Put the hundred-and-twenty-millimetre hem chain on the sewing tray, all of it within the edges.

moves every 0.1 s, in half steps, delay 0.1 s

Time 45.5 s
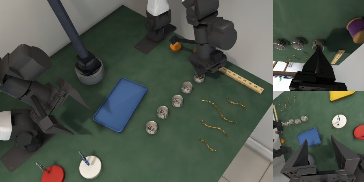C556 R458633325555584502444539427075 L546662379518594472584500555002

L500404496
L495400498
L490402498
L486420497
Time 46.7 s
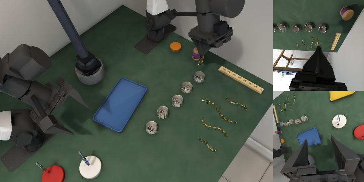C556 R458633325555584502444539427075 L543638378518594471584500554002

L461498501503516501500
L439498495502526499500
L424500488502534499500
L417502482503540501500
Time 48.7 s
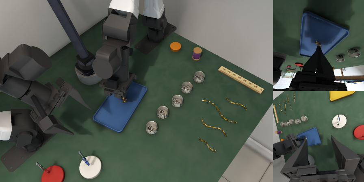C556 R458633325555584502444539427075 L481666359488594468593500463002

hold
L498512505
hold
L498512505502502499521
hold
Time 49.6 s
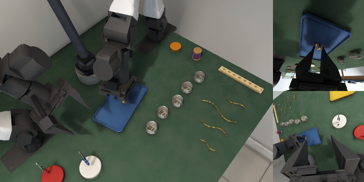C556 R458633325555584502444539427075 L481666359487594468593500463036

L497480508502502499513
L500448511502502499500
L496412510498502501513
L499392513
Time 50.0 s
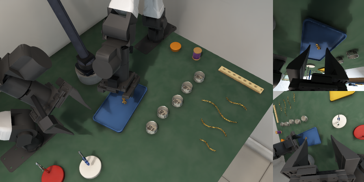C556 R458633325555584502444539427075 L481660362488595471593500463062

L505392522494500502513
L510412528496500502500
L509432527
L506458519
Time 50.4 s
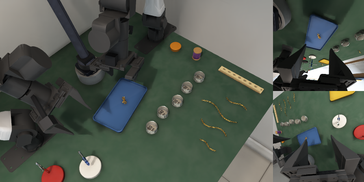C556 R458633325555584502444539427075 L483645366487594469593500462075

hold
hold
L497486499
hold
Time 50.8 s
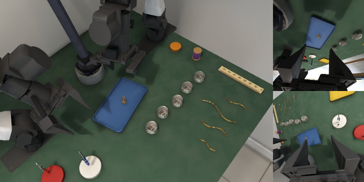C556 R458633325555584502444539427075 L483642367488595470593500462075

hold
hold
hold
hold
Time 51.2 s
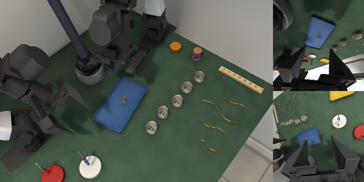C556 R458633325555584502444539427075 L483642367488595470593500462075

hold
hold
hold
hold
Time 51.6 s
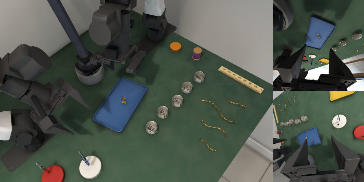C556 R458633325555584502444539427075 L483642367488595470593500462075

done
